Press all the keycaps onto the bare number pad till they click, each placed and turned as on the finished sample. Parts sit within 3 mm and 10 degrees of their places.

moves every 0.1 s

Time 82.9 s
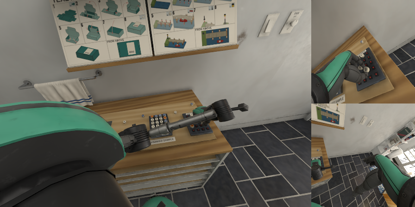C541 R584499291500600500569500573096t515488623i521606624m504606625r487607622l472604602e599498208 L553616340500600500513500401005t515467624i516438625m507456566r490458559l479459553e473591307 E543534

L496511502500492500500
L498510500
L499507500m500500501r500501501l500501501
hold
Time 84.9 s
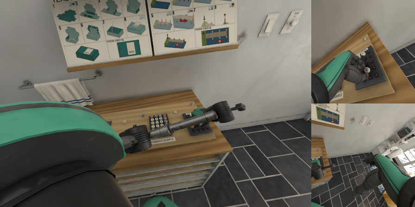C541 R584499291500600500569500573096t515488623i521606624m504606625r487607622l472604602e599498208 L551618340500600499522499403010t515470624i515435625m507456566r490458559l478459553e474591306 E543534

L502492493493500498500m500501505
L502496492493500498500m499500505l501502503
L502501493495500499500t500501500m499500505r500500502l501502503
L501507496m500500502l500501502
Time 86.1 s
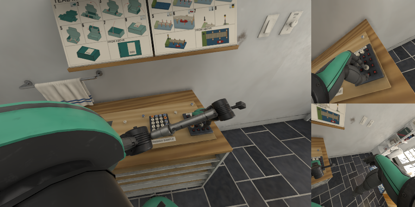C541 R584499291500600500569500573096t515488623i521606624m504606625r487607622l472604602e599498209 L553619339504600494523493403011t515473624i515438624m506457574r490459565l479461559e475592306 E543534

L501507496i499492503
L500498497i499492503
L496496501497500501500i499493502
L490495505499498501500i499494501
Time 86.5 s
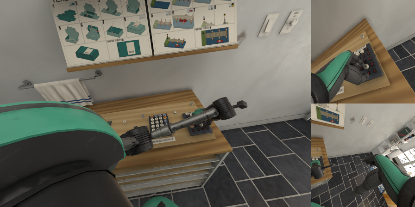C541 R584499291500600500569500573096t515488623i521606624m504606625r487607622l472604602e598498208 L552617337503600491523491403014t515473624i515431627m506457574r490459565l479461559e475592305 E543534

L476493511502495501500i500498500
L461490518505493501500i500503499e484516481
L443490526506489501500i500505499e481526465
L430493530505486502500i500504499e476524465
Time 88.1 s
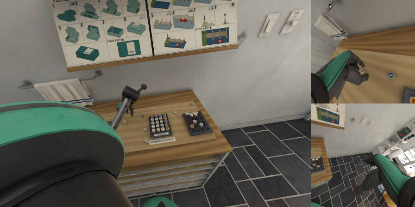C541 R584499291500600500569500573096t515488623i521606624m504606625r487607622l472604602e599498208 L449613364501600500580499440013t515473624i515433626m506457574r490459565l479461559e429600280 E543534

L422500491500484500500e483497478
L422500488500485501500e485496479
L422501484500485501500e486496480
L421500480500484501500e487496481
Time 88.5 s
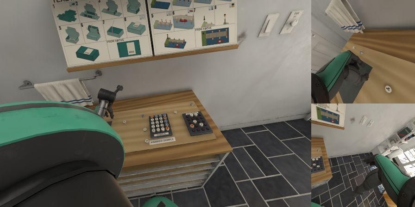C541 R584499291500600500569500573096t515488623i521606624m504606625r487607622l472604602e599498208 L414613359501600500592499461013t515473624i515433626m506457574r490459565l479461559e422598272 E543534

L422501476500484501500e489496482
L422502473500484501500e490495483
L422505470500485500500e490494483
L423508467500485500500e490494485
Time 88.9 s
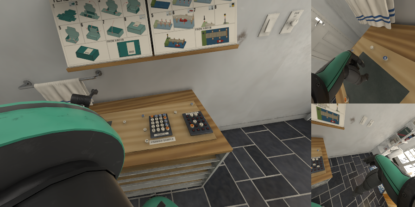C541 R584499291500600500569500573096t515488623i521606624m504606625r487607622l472604602e598498208 L383614349501600500598499481013t515473624i515433626m506457574r490459565l479461559e418596265 E543534

L432509468500487501500e492495487
L444509472500489501500e493496491
L463507481500492501500e496496494
L479505489
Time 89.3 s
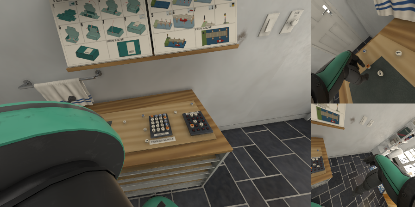C541 R584499291500600500569500573096t515488623i521606624m504606625r487607622l472604602e599498208 L360617338501600500600499496013t515473624i515433626m506457574r490459566l479461559e415594261 E543534

L492502495500498501500
hold
hold
hold
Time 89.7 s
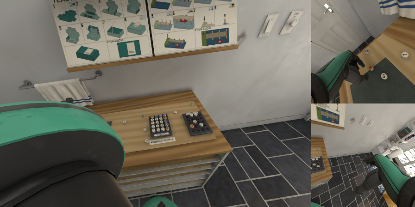C541 R584499291500600500569500573096t515488623i521606624m504606625r487607622l472604602e599498208 L358618337500600500600500498013t515473624i515433626m506457574r490459566l479461559e415594261 E543534

hold
L495509504
L490517508
L490522508
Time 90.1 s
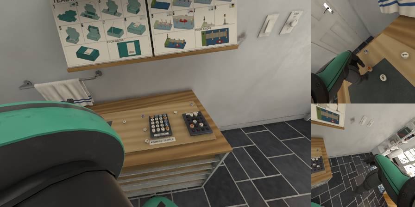C541 R584499291500600500569500573096t515488623i521606624m504606625r487607622l472604602e599498208 L356621338500600500600500498013t515473624i515433626m506457574r490459566l479461559e415594262 E543534

L494519505
L498514501
L500509500500500500500
hold
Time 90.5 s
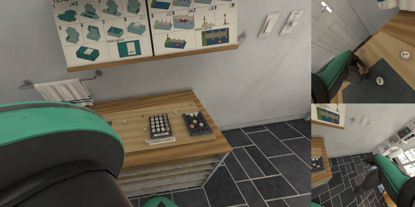C541 R584499291500600500569500573096t515488623i521606624m504606625r487607622l472604602e599498208 L355627339500600500600500498013t515473624i515433626m506457574r490459566l479461559e416595263 E543534

hold
hold
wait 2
L500501500t500498500i500504500
Lt500496500i500506500
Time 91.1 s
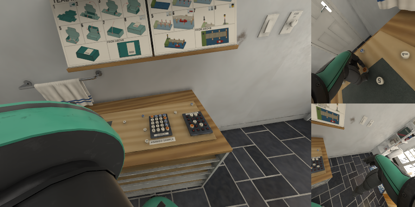C541 R584499291500600500569500573096t515488623i521606624m504606625r487607622l472604602e598498208 L355627340500600500600500498011t515472624i515435626m506457574r490459566l479461559e416595263 E543534

Li501506500
L500500500t500495500i501507500
L500495499t501494500i501506500
L500490500t500498499i500503499
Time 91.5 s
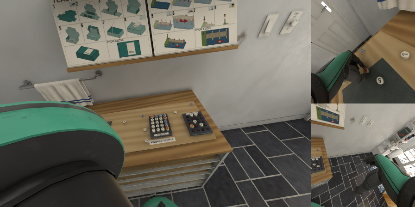C541 R584499291500600500569500573096t515488623i521606624m504606625r487607622l472604602e599498208 L355626339500600500600500498007t515470625i516440627m506457574r490459566l479461559e416595263 E543534

L503488502500502500500t501494498i501507497m500500499l500500499
L509488506500506500500t501490497i502511496m500500497r500500497l500500497
L523485515500517500500t501488496i502511496
L538481525500529500500t501488497m500500497r500500497e496498491
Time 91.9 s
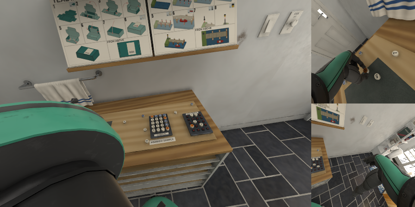C541 R584499291500600500569500573096t515488623i521606624m504606625r487607622l472604602e599498208 L361620344500600500598500483006t515470624i516441625m506456571r490459563l479460557e415594263 E543534

L554480533500540500500m500500497r500500497l501499498e494496490
L565482537499548501500m500500497l501499498e493495492
L571488538500552500500m500500497r500500497l501499498e493494495
L573495536500554500500m500500497r500500497l500500498e491493499
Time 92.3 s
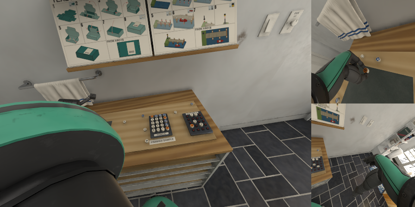C541 R584499291500600500569500573096t515488623i521606624m504606625r487607622l472604602e598498208 L386614358500600500568500427006t515470624i516442625m507456568r490459560l479459554e412592260 E543534

L573499532500554499500e490492503
L574500529500554499500m500500497r500499497l500500498e488490510
L574499526500554499500
L574500523500554500500
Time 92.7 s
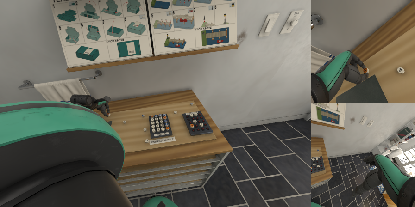C541 R584499291500600500569500573096t515488623i521606624m504606625r487607622l472604602e599498208 L415614369499600499500499400006t515470624i516441625m507456565r491459557l479459552e408588264 E543534

L574500519501554499500m500499498r499499499l500499499
L574500516501553499500
L574500512500553499500
L574500509500554500500
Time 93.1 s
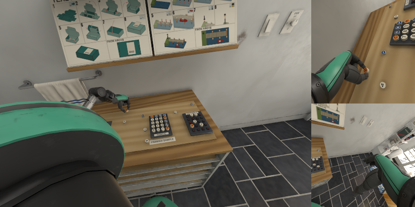C541 R584499291500600500569500573096t515488623i521606624m504606625r487607622l472604602e599498208 L445614375499600500433499426007t515470624i516441625m507455563r490458556l478458551e405582278 E543534

L574500506500554499500
L574500503500553499500
L570499500500550499500e523482557
L565499498500547500500e530484554
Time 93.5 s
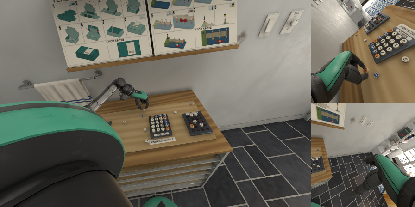C541 R584499291500600500569500573096t515488623i521606624m504606625r487607622l472604602e599498208 L474614376499600500401499488007t515470624i516441625m507455563r490458556l478458551e410575301 E543534

L561499496500544500500e538489548
L559500494500542500500e548497542
L561499492500543499500e562505536
L567500488500547499500e577506533
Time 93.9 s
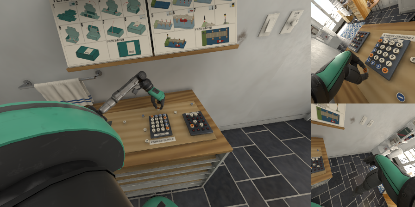C541 R584499291500600500569500573096t515488623i521606624m504606625r487607622l472604602e599498208 L499614373500600500412500547007t515470624i516441625m507455563r490458556l478458551e429573318 E543534

L574500484500551500500
L578501480500552500500
L576501479500551500500
L566501479501545500500
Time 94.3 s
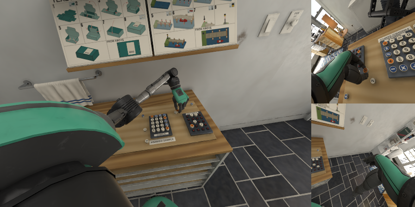C541 R584499291500600500569500573096t515488623i521606624m504606625r487607622l472604602e598498208 L529615364500600499464501593007t515470624i516441625m507455563r490458556l478458551e465570327 E543534

L553500482501536500500
L533500488501522500500
L517500494500511500500
L505501498500504499500
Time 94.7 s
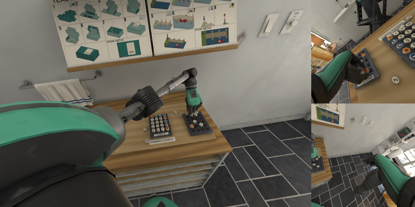C541 R584499291500600500569500573096t515488623i521606624m504606625r487607622l472604602e598498208 L541616360499600500491500600007t515470624i516441625m507455563r490458556l478458551e487561325 E543534

hold
hold
hold
hold
L496503498500498500500
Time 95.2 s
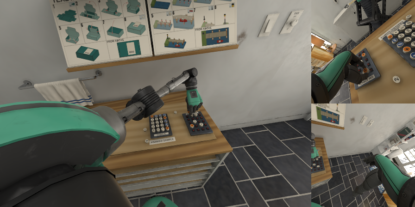C541 R584499291500600500569500573096t515488623i521606624m504606625r487607622l472604602e598498208 L541616359500600500492500600007t515470624i516441625m507455563r490458556l478458551e487560325 E543534

L493506497500497500500
L493509497500497500500
L497510499500498500500
L499510499
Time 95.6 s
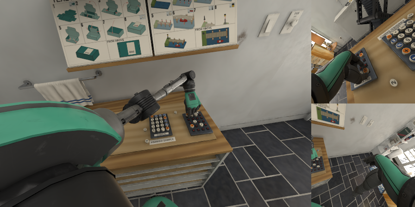C541 R584499291500600500569500573096t515488623i521606624m504606625r487607622l472604602e599498208 L539620358500600500488500599007t515470624i516441625m507455563r490458556l478458551e484564325 E543534

L500507500
L500503500
hold
hold
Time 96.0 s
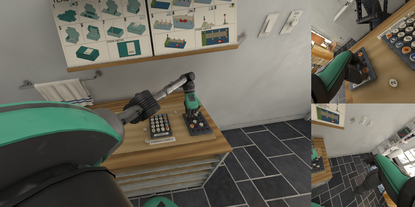C541 R584499291500600500569500573096t515488623i521606624m504606625r487607622l472604602e599498208 L539621358500600500489500599006t515469624i516441625m507455563r490458556l478458551e484564325 E543534

hold
hold
Lt501494499i501506499
L500499500t500501500i500501500
Li500499500
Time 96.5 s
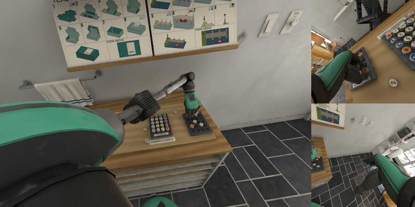C541 R584499291500600500569500573096t515488623i521606624m504606625r487607622l472604602e599498208 L539621358500600500489500599007t515470624i516440626m507455563r490458556l478458551e484564325 E543534

L500498500t500502500i500499500
L500494500t500502500i500498500
L500490500501500500500t500503500i499498500
L500488504503500500500i499497499
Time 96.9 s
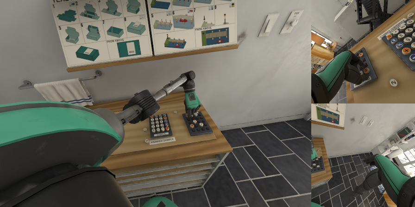C541 R584499291500600500569500573096t515488623i521606624m504606625r487607622l472604602e598498208 L539619358500600500489500599011t515472624i516438626m507455563r490458556l478458551e483564325 E543534

L499490507506500501500t500501500i499496500m500499503r500502503l500501503
L499494510507500501500i500497500m500500505r500502506
L500499510506500501500t501499500i500498500m500503506r500500505
L500504508504500501500m500501506r500500503l501502503
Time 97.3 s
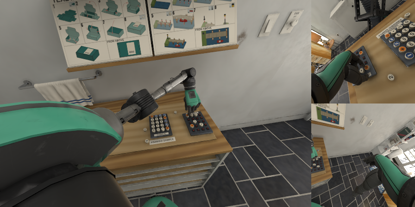C541 R584499291500600500569500573096t515488623i521606624m504606625r487607622l472604602e599498208 L539616362499600508489492599014t514474624i515434626m507455567r490460560l478459554e482563326 E543534

L500509503m499499504r500500502l501502503
L500515500m499499504r500500502l501501503
L499518500r500500502
L498518501r500500502l500500502
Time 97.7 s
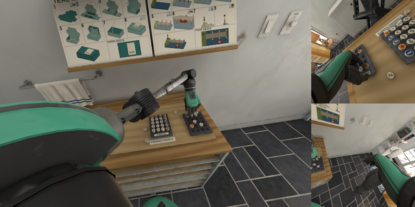C541 R584499291500600500569500573096t515488623i521606624m504606625r487607622l472604602e599498209 L540618363499600510489490599011t515473624i516438624m506456573r490460564l479461558e484563326 E543534

L498517503i499495502m500500501r500500502
Li499492503
Li498491503
Li498489503
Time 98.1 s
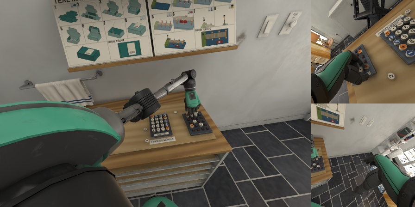C540 R584499291500600500569500573096t515488623i521606624m504606625r487607622l472604602e599498209 L540619363500600509489491599010t515473624i516439623m506456574r490460566l478461559e485563326 E543534

L498511504i498489504
L498502503i498488504
L496497502501499500500i498487504
L493497500500498500500i498487502
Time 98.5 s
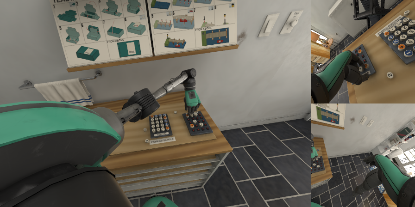C541 R584499291500600500569500573096t515488623i521606624m504606625r487607622l472604602e598498208 L539617363499600510488490599012t515473624i515435626m506456574r490460566l478461559e483563325 E543534

L482496496498493500500
L465493492496487499500i499494500e450518504
L445491489495480498500i501503499e424522501
L429492486494475498500i501508498e408520493
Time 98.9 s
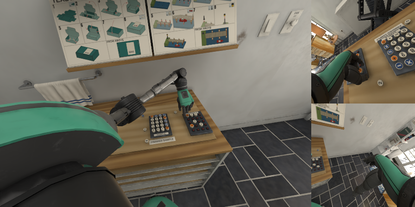C541 R584499291500600500569500573096t515488623i521606624m504606625r487607622l472604602e598498208 L527615361499600506472494596017t515473624i514426627m506456574r490460566l478461559e464570327 E543534

L424494485495473498500
L427496485496474498500i500504499l500500501
L434497485497476499500i500502500
L441499486498478500500
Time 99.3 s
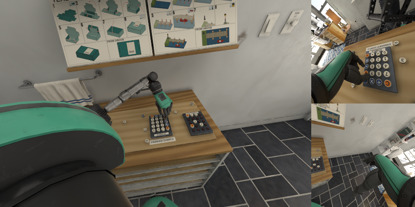C541 R584499291500600500569500573096t515488623i521606624m504606625r487607622l472604602e599498208 L498613356501600501440500580013t515473624i515433625m506456574r490460566l478461560e428571319 E543534

L449499488499481500500e444484471
L454500490499483500500e459498466
L450501489499482500500e467511457
L442501488499479500500e470516448
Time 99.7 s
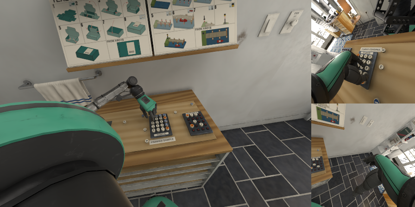C541 R584499291500600500569500573096t515488623i521606624m504606625r487607622l472604602e599498208 L478613352501600500421501562013t515473624i515433626m506456574r490460566l478461560e409569305 E543534

L435500487500476501500
L427501486500473501500
L420501485499471501500
L417502484499470501500
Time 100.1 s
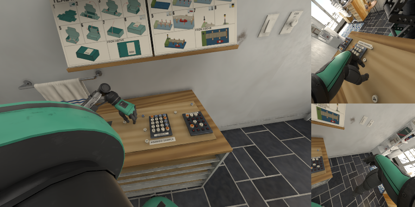C541 R584499291500600500569500573096t515488623i521606624m504606625r487607622l472604602e599498208 L453613347501600501406501535013t515473624i515433626m506456574r490460566l478461560e400576280 E543534

L417501484499470501500
L417502484499470501500
L417502484499470501500
L417502483499470500500
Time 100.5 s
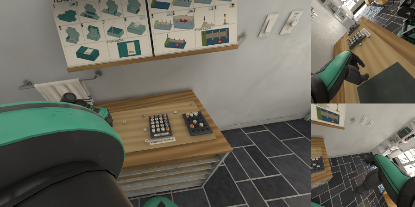C541 R584499291500600500569500573096t515488623i521606624m504606625r487607622l472604602e599498208 L420613341501600501400501494013t515473624i515433626m506456574r490460566l478461560e399578261 E543534

L417502483499470500500
L417503483499470500500e497492481
L417503484499470501500
L417503483499470501500
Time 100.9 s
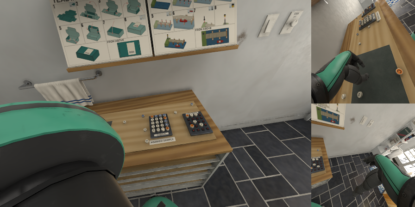C541 R584499291500600500569500573096t515488623i521606624m504606625r487607622l472604602e599498208 L383613334501600500414501450013t515473624i515433626m506456574r490460566l478461560e398575253 E543534

L417504483500470501500e495494503
L417507483500470500500
L421510484500471500500
L431511485499474501500
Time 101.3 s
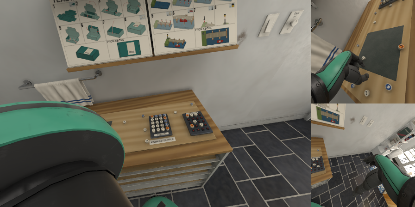C541 R584499291500600500569500573096t515488623i521606624m504606625r487607622l472604602e599498208 L355614329501600501437501422013t515473624i515433626m506456574r490460566l478461560e394571256 E543534

L445511487499479501500
L465508491499486501500
L482506495499493500500
hold
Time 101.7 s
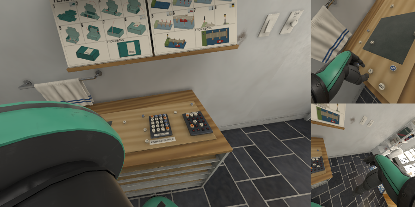C541 R584499291500600500569500573096t515488623i521606624m504606625r487607622l472604602e599498208 L335616325501600501459501409013t515473624i515433626m506456574r490460566l478461560e392566262 E543534

hold
L500502499500500501500
hold
hold
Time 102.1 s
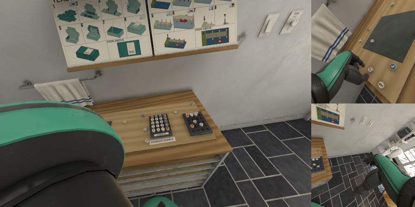C541 R584499291500600500569500573096t515488623i521606624m504606625r487607622l472604602e599498208 L334617324500600500459500409013t515473624i515433626m506456574r490460566l478461560e392566262 E543534

L501502500
L503509502
L505517503
L504521503
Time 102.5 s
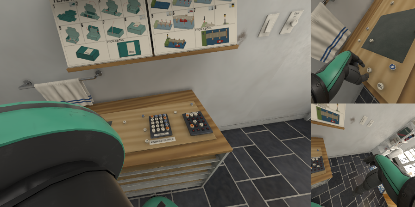C541 R584499291500600500569500573096t515488623i521606624m504606625r487607622l472604602e599498208 L335620325500600500459500409013t515473624i515433626m506456574r490460566l478461560e392567262 E543534

L502519502
L501514501
L500509500
L500504500
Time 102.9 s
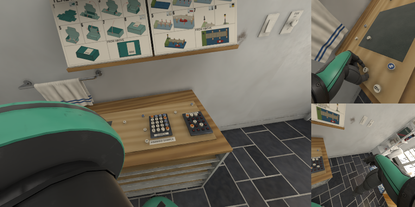C541 R584499291500600500569500573096t515488623i521606624m504606625r487607622l472604602e599498208 L336627326500600500459500409013t515473624i515433626m506456574r490460566l478461560e393569264 E543534

hold
hold
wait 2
L500501500t499495500i500505500
L500500500
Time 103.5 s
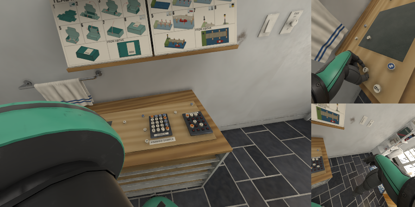C541 R584499291500600500569500573096t515488623i521606624m504606625r487607622l472604602e598498208 L336627326500600500459500409012t515472625i515434626m506456574r490460566l478461560e393569264 E543534

Lt500495500i501506500
L500500500t500495500i500507500
L500495500t500499500i500504500
L501490500t501495499i501506498l501499499
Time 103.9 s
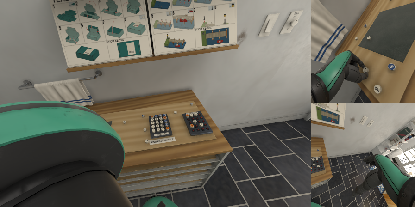C541 R584499291500600500569500573096t515488623i521606624m504606625r487607622l472604602e599498208 L336626326500600500459500409007t515469625i515438627m506456574r490460566l478461560e393569264 E543534

L503488502500499500500t501490497i502509496m500500497r500500497l501499497
L509489506500498500500t501491497i501507497
L523485516500496500500t500494498i500504499m500500497r500500497l500500497
L539481527500493500500m500500497r500500497l500500498
